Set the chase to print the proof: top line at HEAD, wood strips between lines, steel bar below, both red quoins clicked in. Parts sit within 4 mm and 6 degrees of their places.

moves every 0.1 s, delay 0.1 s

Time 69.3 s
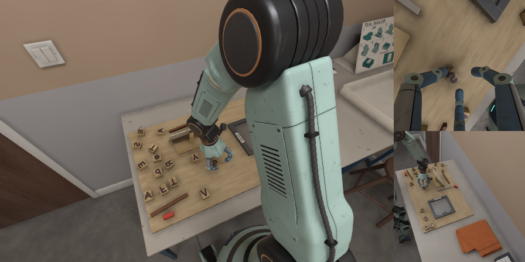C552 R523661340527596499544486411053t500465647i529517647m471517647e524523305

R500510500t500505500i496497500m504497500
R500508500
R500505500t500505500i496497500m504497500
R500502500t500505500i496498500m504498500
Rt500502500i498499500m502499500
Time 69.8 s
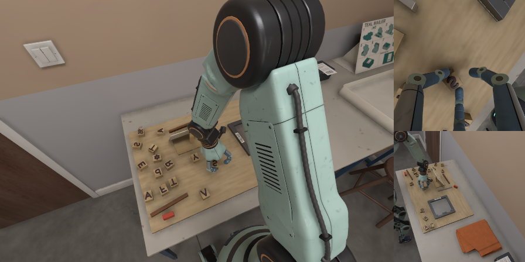C552 R523666340528596499544486411043t500471647i526515647m474515647e523526308

Rt500503499i496498499m505497499
Rt500505498i494497497m507496497
Ri495497498
Rt500506498i495497498m506495497
R500499500m504494498
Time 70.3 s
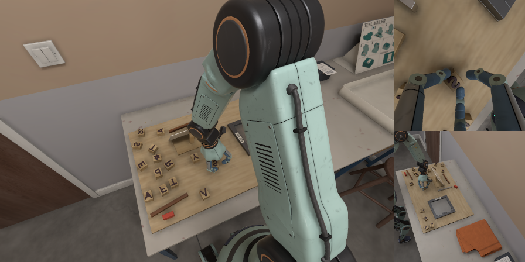C552 R523666340527596499544486411035t500473646i519511644m478515646e522526308

R500492501i498499500m503493499
R501484502500501501500
R506477509500506501500
R513475518501513501500
R521479532501521502500
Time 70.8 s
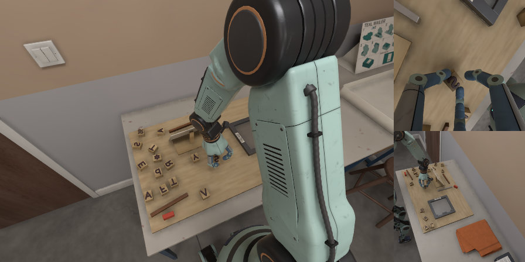C552 R525658343526596498538487409034t500473646i517510644m477515647e525523305

R527484542501527503500
R530491548500531502500
R532495550500532501500
R532499549500532501500
R531500548500531500500
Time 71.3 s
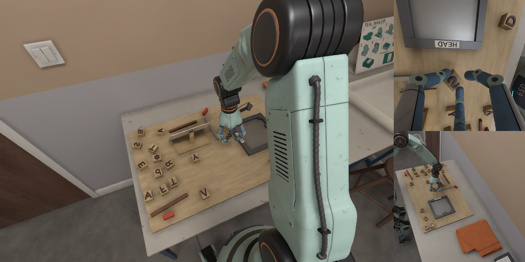C552 R540652366517597486487488402034t500473646i517510644m477515647e536526313

R528503543499528499500
R525505538498525498500m505493497
R519508529499519498500
R515510522500514499500
R508511513500509499500
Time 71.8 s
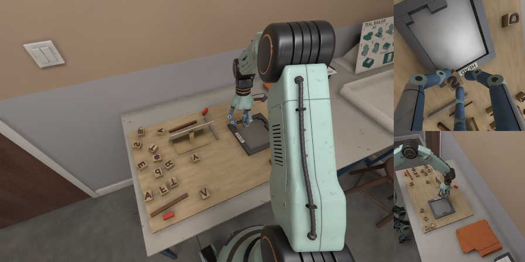C552 R553654386510597477444486418034t500473646i517510644m477514646e545541329

R503509505
R500505501
hold
hold
hold
hold
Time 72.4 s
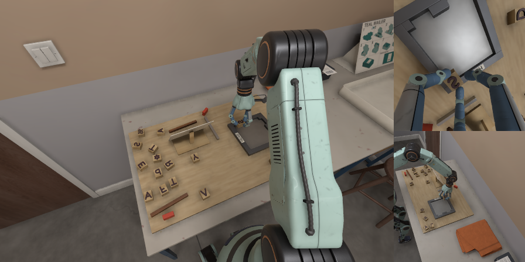C552 R555657388510597476440486421034t500473646i517510644m477514646e546546332

R500504500500502500500
R500509501500503500500m504492498
R499512501
R499512501
R499510500
R499507500
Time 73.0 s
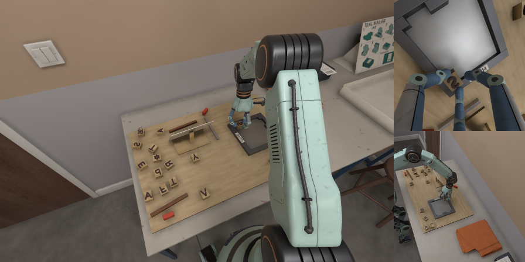C552 R554662388509597476438486423034t500473646i517510644m476514647e546549334

R499504501
R499502502t500504499m504495498
Rt500501500m501498500
Rt500499500i501501500m499500500
Rt500497500i503502500m497501500
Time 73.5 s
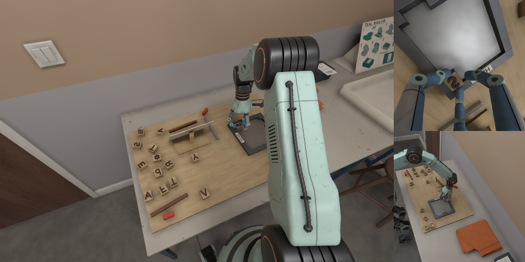C552 R554664389509597476438486423034t500472646i517510644m476514647e546551335

Rt500497500i504502500m496501500
hold
Rm498501500
hold
hold
Rt500501500
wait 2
R500492500m499500500
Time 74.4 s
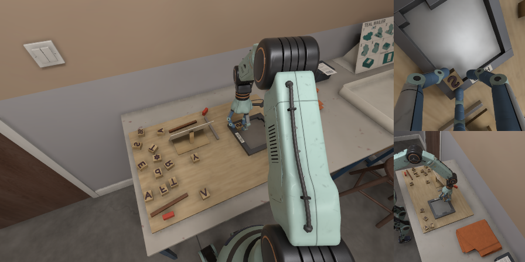C552 R554664389509597476438486423041t500470647i521512644m473516647e546550335

R503483498t500497500i505503501m496502500
R513477493500499499500t500496500i507504502m497502500
R525476487499497498500i507504502m498501500
R539479480497495498500i505503501
R551484474496494498500t500499500
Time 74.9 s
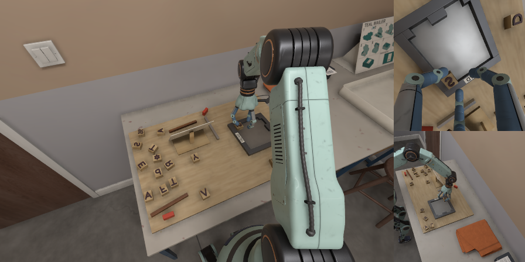C552 R559655386511596476439487422050t500467647i526515646m470517647e548544331

R556490472496493498500
R557494471496493497500i501501500
R558497470496493497500
R558499470496493497500
R557501470496493497500
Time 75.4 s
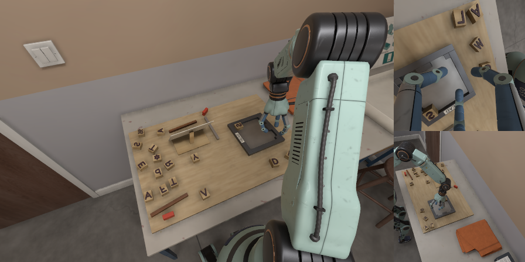C552 R589650371518594472449484416053t500466647i529517646m470517647e560536324

R555502472496493497500
R551503474496494497500
R545505477496495498500
R536508482497496498500
R527510487498496498500
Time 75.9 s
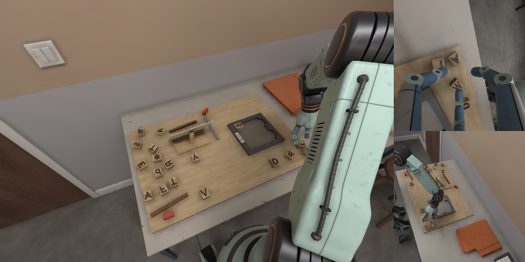C552 R618651356525591467458480412053t500466647i529517646m470517647e572535320

R516509492
R507509496
hold
hold
hold
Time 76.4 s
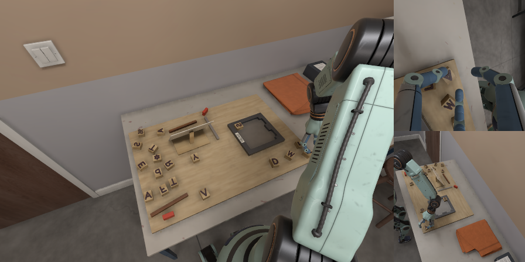C552 R626656351527590466461479411053t500466647i529517646m470517647e576538320

hold
hold
R500506501
R500512501
R500515501
R500517500
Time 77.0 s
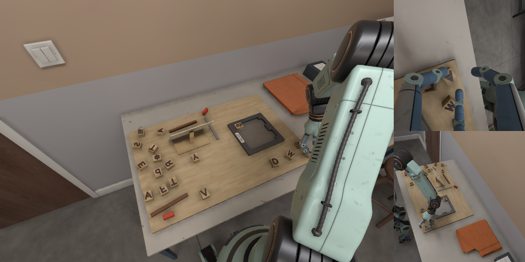C552 R626658352527590467461479411053t500466647i529517646m470517647e577539322

R500515500
R500511500t500505500i496498500m505498500
R500507500
R500504500t500505500m504498500
Rt500505500i497498500m504497500
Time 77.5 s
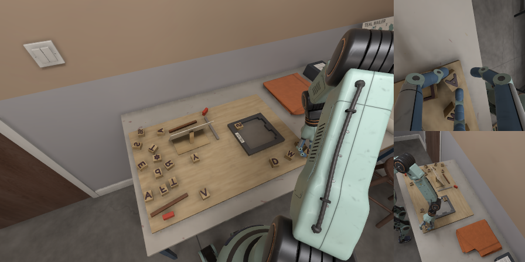C552 R626665352527590467461479411047t500469647i527516646m473516647e578543324

Rt500505500i497498500m504497500
Rt500501500i497498500m501499500
Rt500502499i499499500m502498499
Rt500505498i496497498m506496497
Rt500506498i495497498m507495497
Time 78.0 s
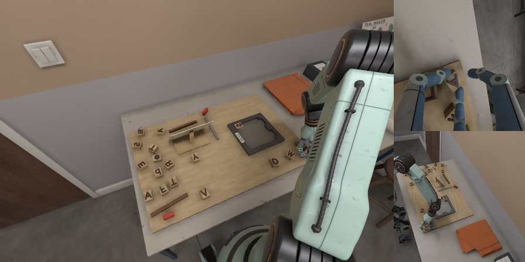C552 R626665352527590467461479411040t500472647i523514646m475515647e578543325

R500499500t500506498m507495497
R500492500m506494498
R497484501
R489478505500501500500m505493498
R478476510500503500500
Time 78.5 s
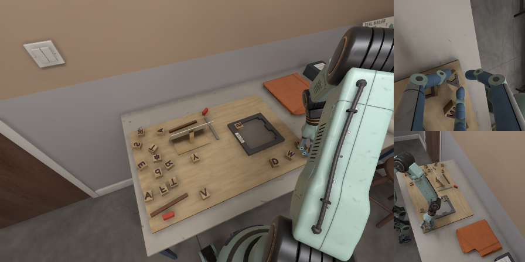C552 R626662352527590467461479411035t500473646i519511644m477516646e577541323

R464479516500505500500
R453485521499505500500
R446490524499506500500
R444494525500506501500
R443497525500507501500m504492498
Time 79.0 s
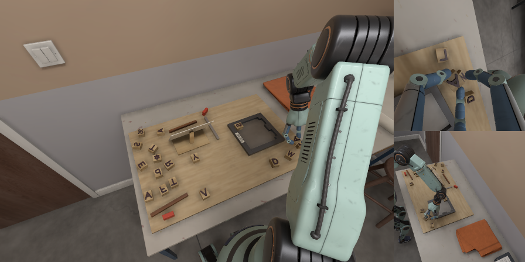C552 R605652361525590464454479414034t500473646i519511644m477515646e566537324

R444499525500507500500
R444501526500506500500
R446502525500506501500
R451504522500506501500
R457505519500505500500
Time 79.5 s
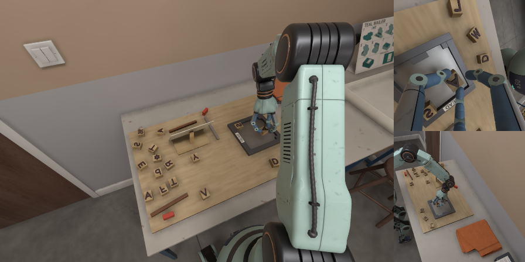C552 R575652375521590461444479420035t500473646i519511644m476515646e553543330

R466508515500504500500
R475510511500503501500
R486509506
R495508502
R500505501
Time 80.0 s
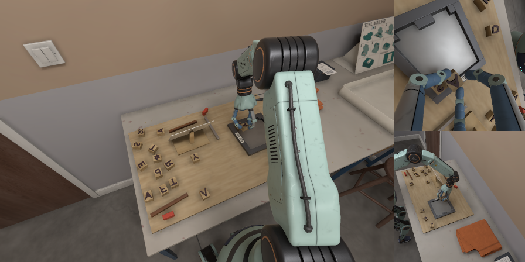C552 R558656382518590460439478424035t500473646i519511644m476515646e545551335

hold
hold
hold
hold
R500504500501502500500
R499509500501503500500
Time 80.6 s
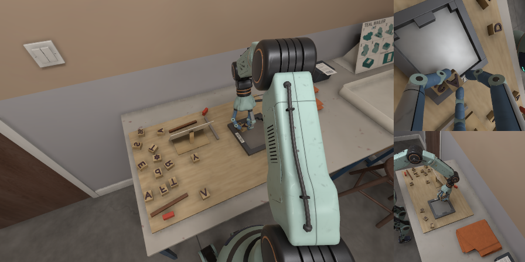C552 R558657382517590460439478424035t500473646i519511644m476515646e545551335

R499512500
R499512501
R499510501
R499507500
R499504501
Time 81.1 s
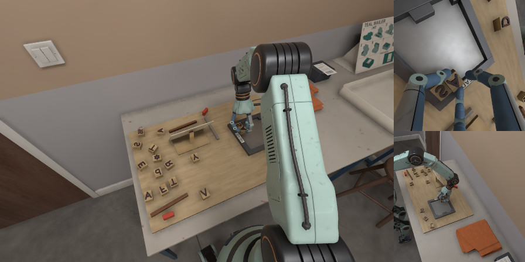C552 R557663382516590460437479425035t500473646i519511644m476515646e546554337

Rt500504499m503494498
Rt500501500m501498500
R500500500t500499500i501501500m499501500
Rt500497500i503502500m497502500
Rt500497499i504502500
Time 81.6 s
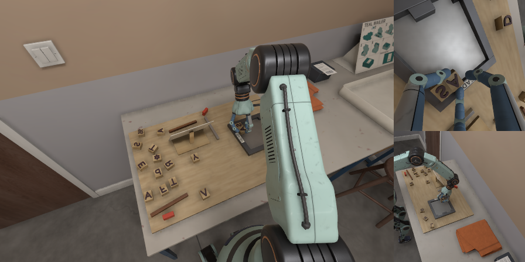C552 R557664383516590460437479425037t500472647i519511644m475516647e545555338

hold
Ri504502501m499500500
Rt500499501i504502502
Rt500499501i504502502
hold
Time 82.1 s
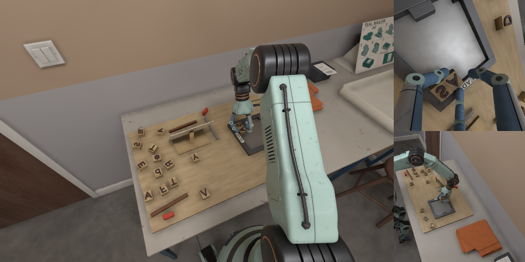C552 R557664383516590460437479425045t500469646i524514646m473516647e545555338

hold
R500493500
R502485500501501499500t500497500i503502500m497501500
R511479497504506498500
R521478494507511498500i503502500
R534481492510518497500
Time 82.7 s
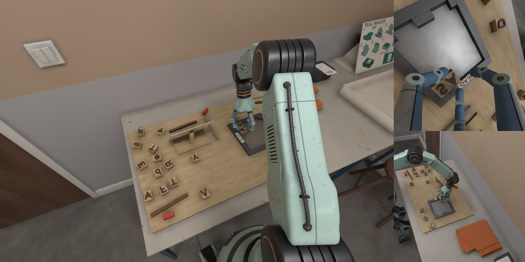C552 R559658382516591462434482427050t500467647i528516646m471517647e547550335

R545486489513524496500
R551491488515527496500
R552494487515529496500
R552496487514530498500
R552498488514530500500
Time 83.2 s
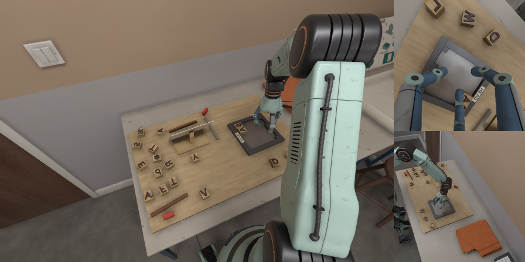C552 R582651377509598480408500461053t500466647i529517646m470517647e559536324

R552500488514529501500
R550502488512528501500
R545503489511526502500
R539505491509522503500
R531508492507518503500
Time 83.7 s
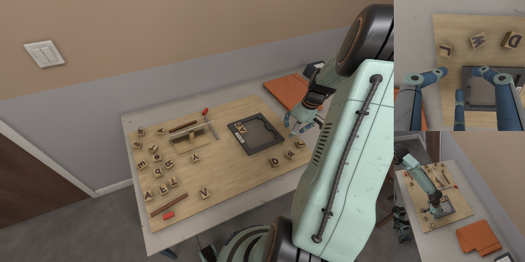C552 R609652371501600501401501514053t500466647i529517646m470517647e573531316

R522510495505513502500
R512510497503507501500
R504508499
hold
R500501500500500500500
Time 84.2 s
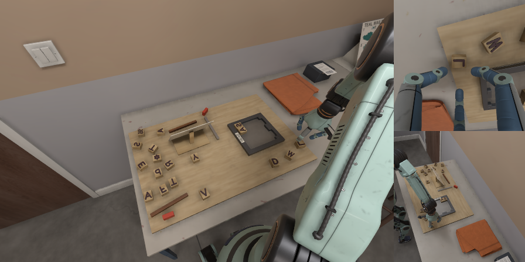C552 R620656369499600509406496534053t500466647i529517646m470517647e581534314

hold
hold
hold
R500506500
R500512500
R500515500
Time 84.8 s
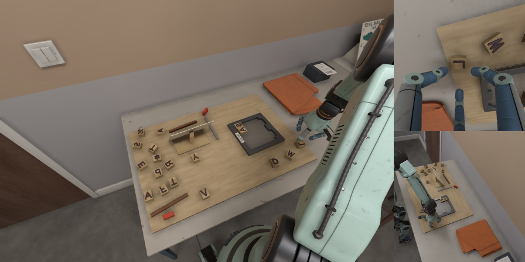C552 R620658369499600509406496534053t500466647i529517646m470517647e581534315

R500515500
R500514500
R500512500t500506500i496498500m504497500
R500507500
R500504500t500506500i496498500m504497500
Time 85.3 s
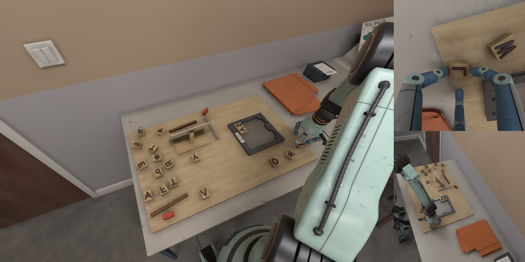C552 R620666369499600509406495534049t500468647i528516646m472516647e583538318

Rt500505500i496498500m505497500
Ri496498500m505498500
Rt500502499i499499499m502499499
Rt500505498i495496498m504498498
Ri494495498m504497498
